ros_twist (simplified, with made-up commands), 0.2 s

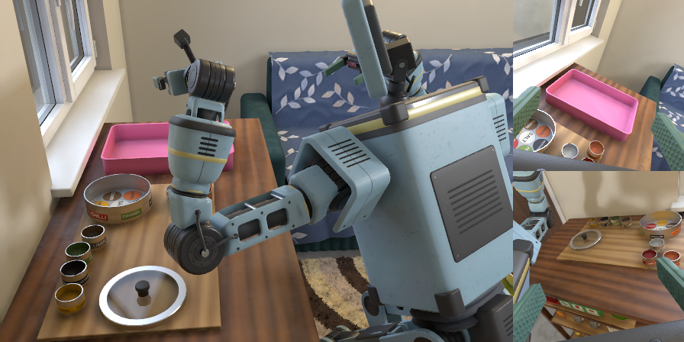R 367 -61 1196, 1 95 -30, 100 -3 -6, 110. L 369 442 1287, 94 -23 -24, -22 -97 9, 110. Base. Camera -570 944 1625, 70 -53 -48, -60 -80 1

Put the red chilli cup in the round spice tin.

right_twist: {linear: {x: 0.000, y: 0.000, z: 0.000}, angular: {x: 0.00, y: 0.00, z: 0.00}}
right_gripper: {position: 0.110}
left_twist: {linear: {x: 0.000, y: 0.000, z: 0.000}, angular: {x: 0.00, y: 0.00, z: 0.00}}
left_gripper: {position: 0.110}
cmd_vel: {linear: {x: 0.185, y: -0.109}, angular: {z: 0.02}}
